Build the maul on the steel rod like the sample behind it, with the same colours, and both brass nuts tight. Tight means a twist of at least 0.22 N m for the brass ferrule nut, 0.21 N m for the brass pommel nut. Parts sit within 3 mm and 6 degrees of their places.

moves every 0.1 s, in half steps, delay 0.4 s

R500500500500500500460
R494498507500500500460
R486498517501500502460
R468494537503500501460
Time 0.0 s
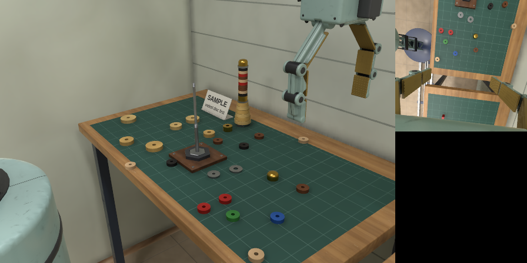C525 R563563416500600500582500557176e496386388

R453490557503500503460
R439486574504500505460
R435486583506500504461
R431484584506500504500
R429484585507500506500
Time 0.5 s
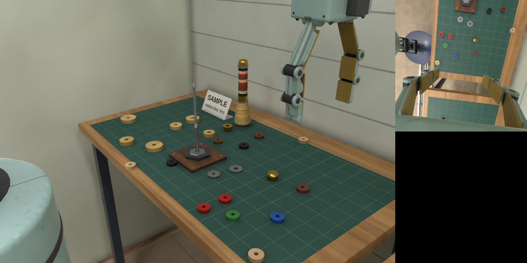C525 R556562423499600501582500557123e492384391

R432488586510500507500
R431490584510500507500
R431488584510500507500
R432490586510500507500
R431492584508500507500
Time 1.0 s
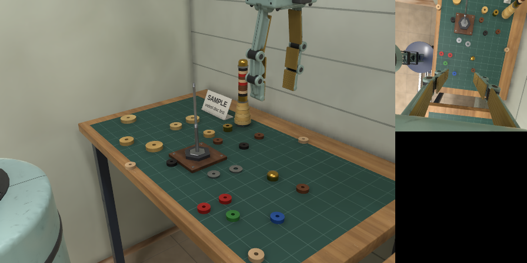C525 R538558446497600505582500557084e480381400

R429492585508500507500
R431494589510500508500
R430494587510500508500
R432496586510500507500
R430498587510500507500
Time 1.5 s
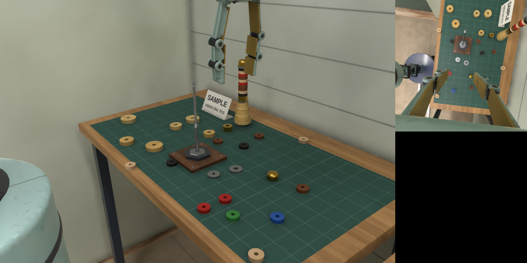C525 R519556469493599510582500557084e471380409

R430498587510500507500
R432500586510500507500
R430500587510500507500
R430500587510500507500
R429502585510500507500
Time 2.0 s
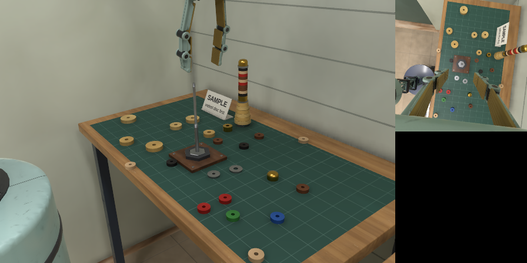C525 R500555493490598515582500557084e463381420

R430504587510500507500
R432506586510500507500
R432506586510500507500
R432506586511500506500
R430506587511500506500
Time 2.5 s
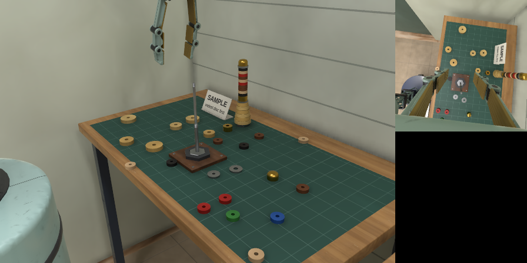C525 R480555516486597520582500557084e455385431

R430508587510500507500
R431512589510500507500
R432512586510500507500
R432512586510500507500
R432512586511500506500
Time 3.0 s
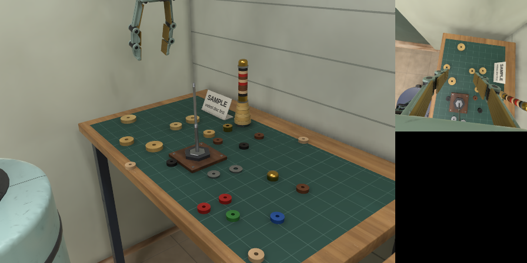C525 R461557540483595525582500557084e447391444

R430514587511500506500
R433514584510500507500
R437514579510502507500
R450510563
R466506542508500503500
